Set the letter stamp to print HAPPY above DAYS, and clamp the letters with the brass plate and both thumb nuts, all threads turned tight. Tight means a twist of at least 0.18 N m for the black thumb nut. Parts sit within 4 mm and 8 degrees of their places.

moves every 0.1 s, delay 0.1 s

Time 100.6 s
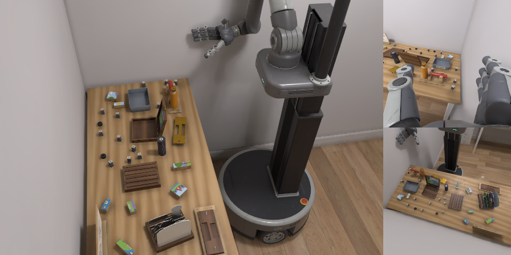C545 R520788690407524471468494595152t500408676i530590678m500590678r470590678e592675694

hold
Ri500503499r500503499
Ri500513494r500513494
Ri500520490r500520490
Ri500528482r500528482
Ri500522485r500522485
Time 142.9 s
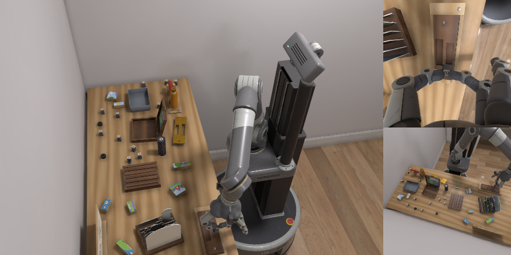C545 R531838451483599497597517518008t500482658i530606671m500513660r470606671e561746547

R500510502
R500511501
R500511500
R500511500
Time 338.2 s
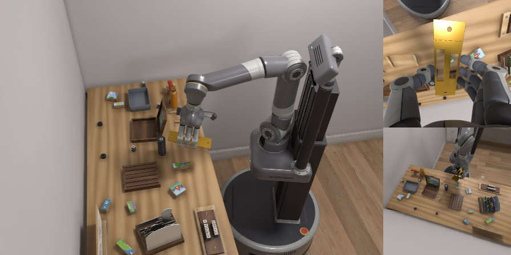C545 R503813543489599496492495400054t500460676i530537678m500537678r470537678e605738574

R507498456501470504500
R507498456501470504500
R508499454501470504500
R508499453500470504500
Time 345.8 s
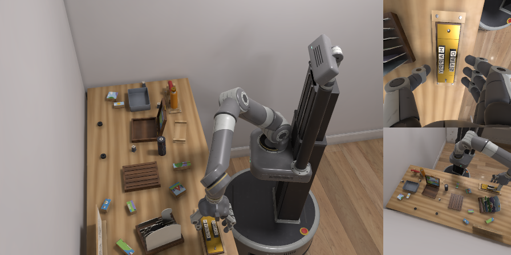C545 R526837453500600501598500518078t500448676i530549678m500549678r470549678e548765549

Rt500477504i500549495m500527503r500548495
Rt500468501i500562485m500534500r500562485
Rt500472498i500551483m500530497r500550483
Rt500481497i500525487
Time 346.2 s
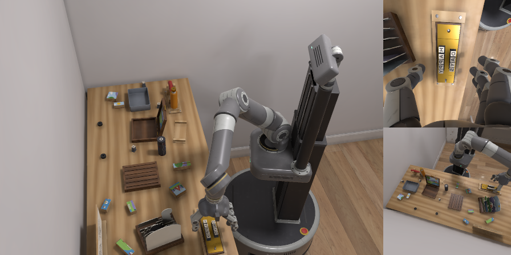C545 R526837453500600501598500518122t500429680i530592676m500573681r470592676e548765549

Ri500514490r500514489
Rt500493498i500508493r500509492
Ri500507494
R500496501t500506499m500491500
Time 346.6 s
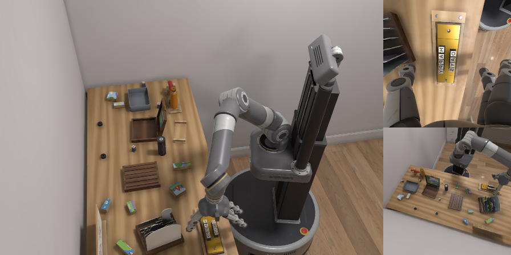C545 R526837453500600501598500518152t500410677i530622659m500590678r470621660e548765549

R500491501499500500500t500511500m500488500
R499486502496500503500t500511500m500488500e502493513
R497482504490501507500t500509499m500489499
R496482507485501509500t500508500m500489500
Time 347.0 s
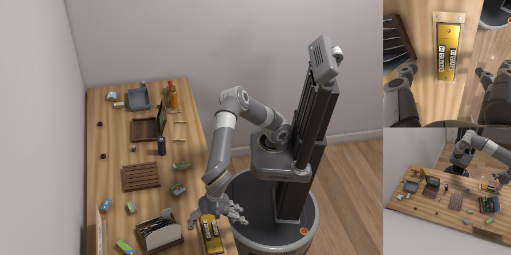C545 R526834454498600498598502518138t500418677i530622659m500579678r470624657e549763552

R497487509483501510500t500507500m500489500
R496492509482501511500t500507500m500488500
R495494509482501511500t500507499m500488500e529475542
R494495510484502510500t500507499m500488500
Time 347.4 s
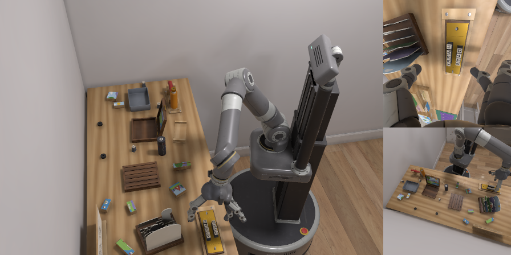C545 R524828456482595474597522513116t500426677i530622659m500566678r470624657e556753571

R494496510485502510500t500508499m500488500
R492496512486502509500t500508500m500488500
R490496514488502508500t500509500m500488500
R489498515490503507500t500510500m500488500
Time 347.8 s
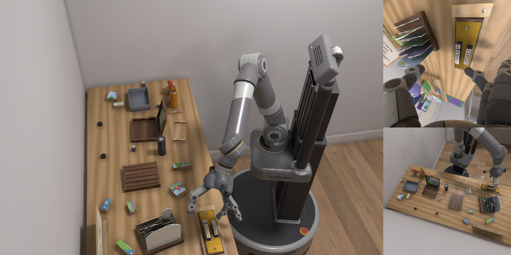C545 R520826461467583454592538503093t500435676i530622659m500551678r470624657e570744584

R489498515491503507500t500510500m500488500e522494515
R488497516491503507500t500510500m500488500e517496516
R481497526494506505500t500509500m500490500e505501523
R474496537497508503500t500511500m500495500e492506533
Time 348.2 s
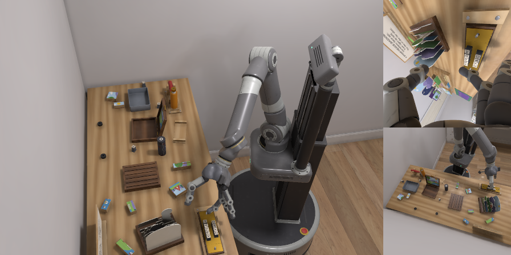C545 R515825467456571445587548492069t500445676i530622659m500537678r470624657e581741591

R470494545498509502500t500512500m500496500e494507536
R470495548499511502500t500512500m500498500e504505532
R473497550500511501500t500512500e507505528
R474499552502511499500t500501499i500502498m500497499r500500501
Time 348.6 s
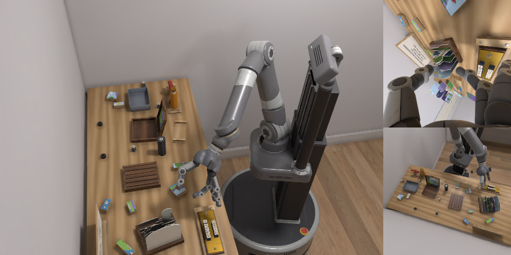C545 R503823486446567449584551479051t500457676i530622659m500531678r470624657e580744606

R476501553503512497500t500508498i500500499m500485496r500498502
R479504552504512496500t500505500i500502498m500501500r500500501
R483507549503511497500t500509499i500502498m500491498r500498502
R487509544502510499500t500503501i500506495m500508502r500503497
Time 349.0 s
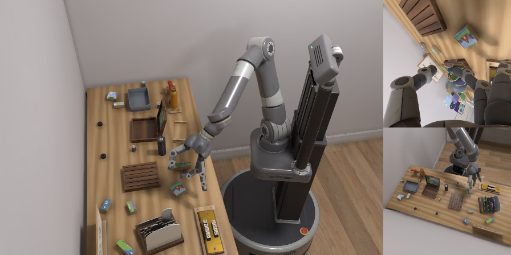C545 R492823509441571461581549466035t500465675i530620661m500523676r470622660e582747618

R492509534501508501500i500505496
R495509525500506501500
R497508517r500504496
R498505509500502500500
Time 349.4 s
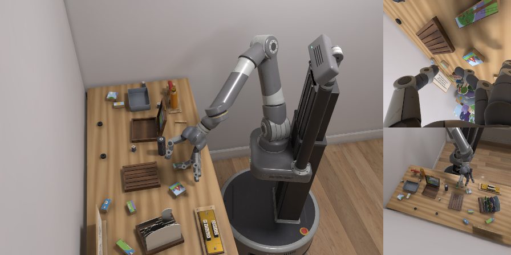C545 R488827526437571469576549457039t500468676i530624658m500529678r470621660e587748624

R499503504
R499502502
hold
hold
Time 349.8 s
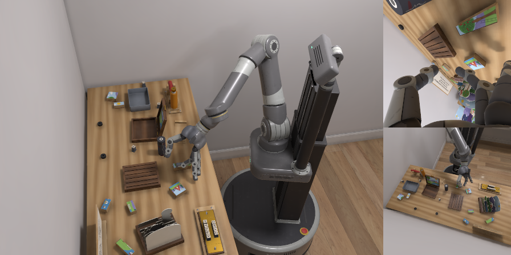C545 R488829528436571470575549456040t500467676i530625657m500530678r470622660e588748625

R500500500
B506500498
B520500494
R499501500500501500500 B535500490
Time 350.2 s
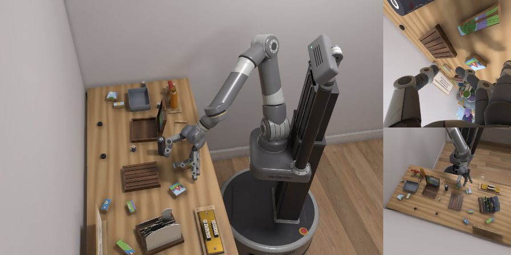C545 R486829529436571470575549456040t500468676i530625657m500530678r470622660e587748625

B545499487
B548499485
B544499488
R500500500 B533500492
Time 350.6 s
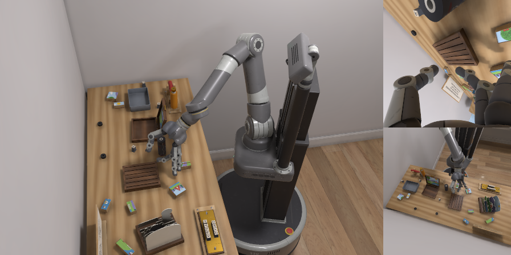C545 R464829537435571473573549452040t500468676i530625657m500530678r470622660e571748627

B516500496
hold
hold
hold
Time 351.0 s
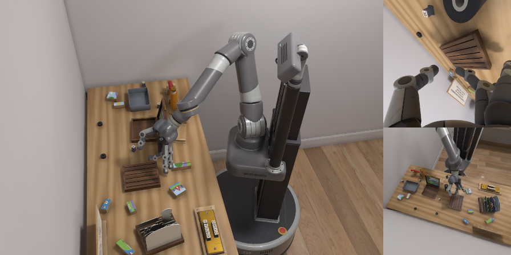C545 R457829539434571474572549451040t500467676i530625657m500530678r470622660e563748629

hold
hold
R493498501500501499500
R484497502501502498500
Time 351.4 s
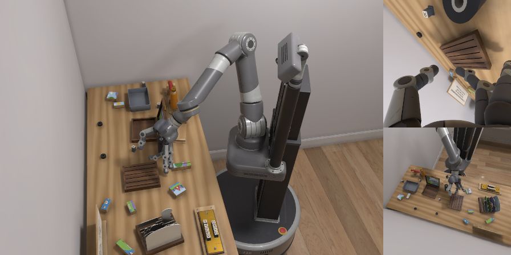C545 R457829539434571474572549451040t500468676i530625657m500530678r470622660e563748629

R475499504502502495500e484497486
R468500506503503493500e476498483
R465501507504503491500e468503486
R466503507504503490500e464508489
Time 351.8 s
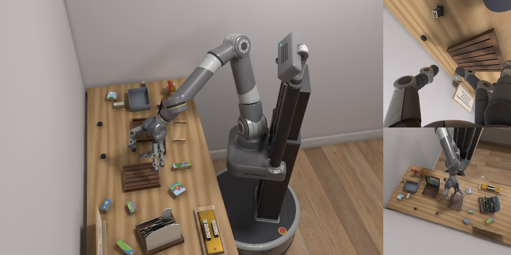C545 R445828542440577479574544450040t500468676i530625657m500530678r470622660e556747624

R467504508503503490500e462512492
R466505509503504490500e457519497
R463507511504504488500e446530501
R458510513505504486500e440536496
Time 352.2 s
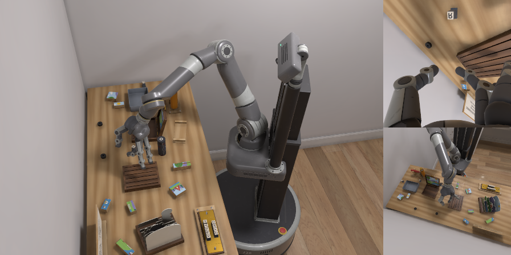C545 R430831545453587486579534448040t500468676i530625657m500530678r470622660e538753621

R459512514505504485500e446533483
R465511513505503485500
R469508512504503486500
R471508512503503487500
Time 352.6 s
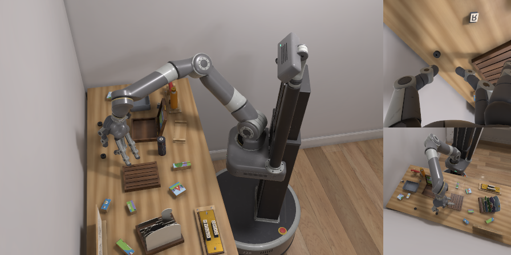C545 R414836551475597494583518447040t500468676i530625657m500530678r470622660e514768615

R476510510503502489500
R481510509503502489500
R485510507503502490500
R490513504503501492500
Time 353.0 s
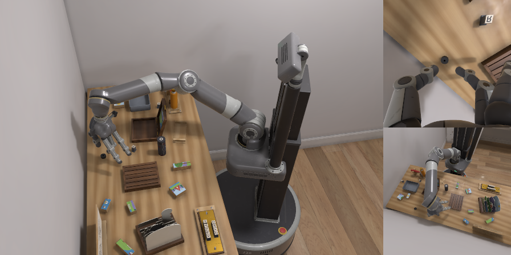C545 R404840556493600498583504445040t500468676i530625657m500530678r470622660e500780600

R495513502502501495500
R498508501
R499504501
hold
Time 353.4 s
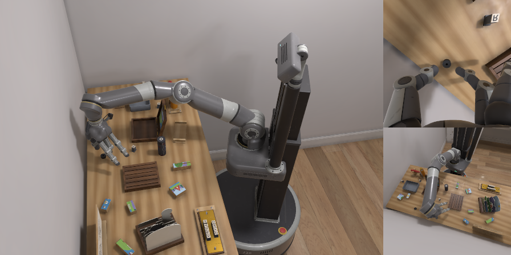C545 R403845557500600500583500444040t500468676i530625657m500530678r470622660e494788592

hold
hold
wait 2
R500507500t500501500m500499500r500503497
R500515500t500506499i500498502m500491498r500501499
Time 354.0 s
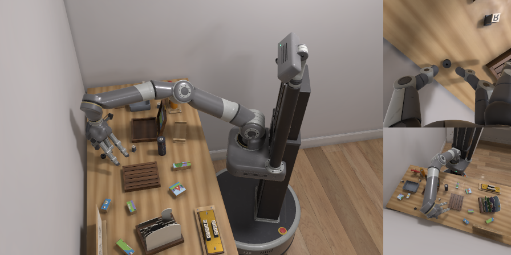C545 R402845557500600500583500444040t500468676i530625657m500530678r470622660e494788592

R500518500t500503500i500500499m500497500r500503497
R500516500t500507498i500499501m500491497r500502498
R500512500t500499500i500501499m500502501r500505496
R500508500t500499500i500504497
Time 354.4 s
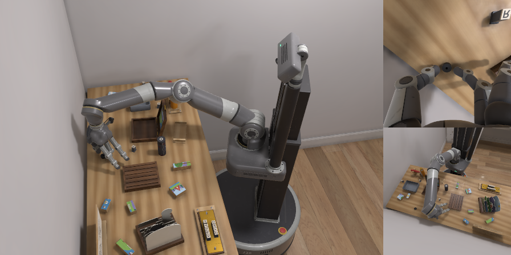C545 R402852556500600500583500444031t500471675i530622659m500525677r470621661e494789594

R501504500i500503498
Rr500501498
hold
Rm500502501
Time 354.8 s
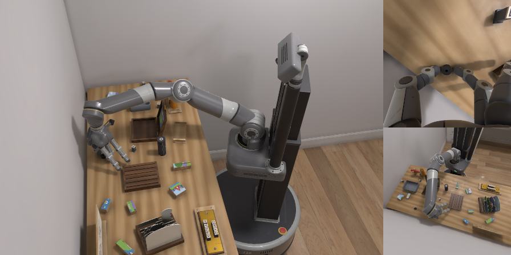C545 R403854556500600500583500444032t500471675i530625656m500526678r470625657e494789595

Rt500503501m500497501
Rm500496501r500501500
Rt500504500m500495500
Rt500505500m500494500
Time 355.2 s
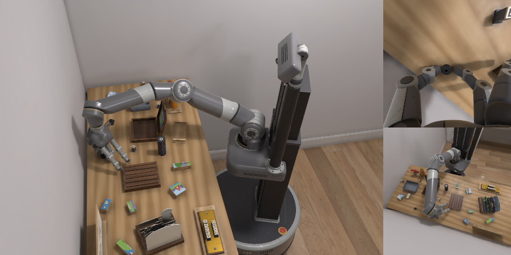C545 R403854556500600500583500444029t500473676i530624658m500525679r470625656e494789595

R499501501t500505500m500494500
Rt500505500m500494500
Rt500501499m500496498r500499501
Rt500503498i500498502m500492496r500496503
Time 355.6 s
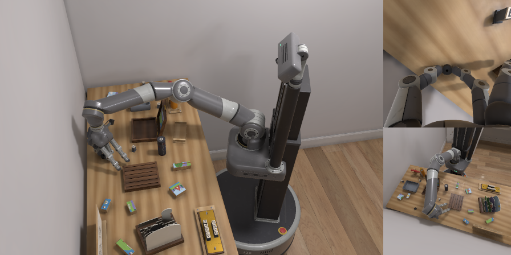C545 R403853556500600500583500444022t500476676i530624658m500521679r470625657e494789595

Rt500504498i500494505m500491496r500493506
R500499500t500505499i500491507r500493506
R500496500i500491507m500492498r500492506
R500493500i500492506r500492506
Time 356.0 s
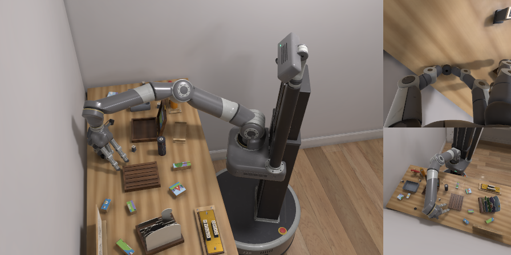C545 R402854557500600500583500444021t500476676i530617664m500520678r470618662e494789595

R500491500i500492505r500492506
R500491500i500493505r500492505
R500490500i500494503r500493505
R501480500i500494503r500495503
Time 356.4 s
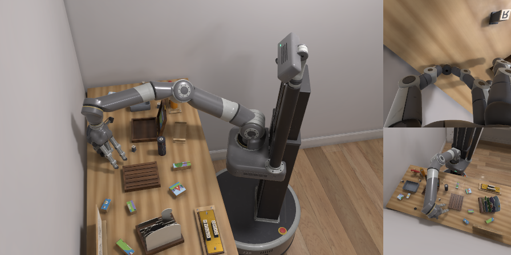C545 R402850557500600500583500444021t500476676i530608670m500520678r470608669e494789594

R501468498i500497502r500496502e501497488
R503455493499499504500t500505498i500495503r500498501
R505451487499498508500i500496502r500498501
R507458484498497512500i500498501r500497501
